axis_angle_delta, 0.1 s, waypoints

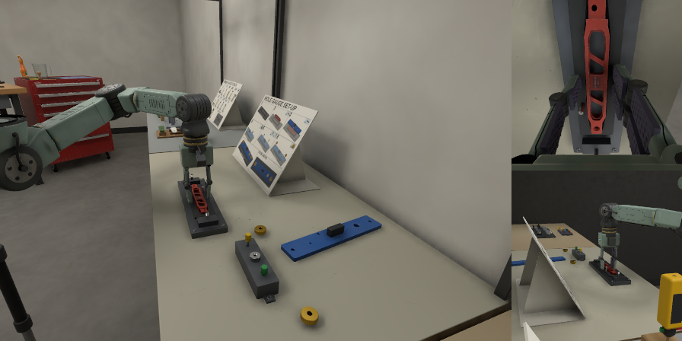R 652 -112 841, 0 0 -100, -99 17 0, 39. Camera 425 -815 1206, 47 80 -37, 86 -50 2

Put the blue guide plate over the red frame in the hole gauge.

position: 1.7 -2.2 4.3; rotation: 0.00 -0.41 0.91 9.4
